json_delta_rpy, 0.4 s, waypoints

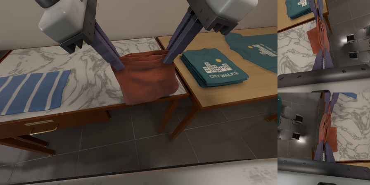R 398 -111 461, 18 28 -94, 98 4 20, 7. L 395 27 452, 20 -37 -91, -98 -4 -20, 6. Base. Head -5 52. Camera 145 -7 635, 61 -5 -79, -9 -100 0

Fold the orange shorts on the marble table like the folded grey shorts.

{"right": {"position": {"x": 12.5, "y": 4.9, "z": -8.0}, "rotation": {"roll": 4.6, "pitch": 0.0, "yaw": 2.1}, "grip": 0.03}, "left": {"position": {"x": 6.5, "y": 5.4, "z": 4.0}, "rotation": {"roll": 4.3, "pitch": 0.0, "yaw": 2.2}, "grip": 0.03}, "base": {"forward": -0.2, "left": 0.0, "turn_left": 0.0}, "head": {"pan": -0.1, "tilt": 0.0}}
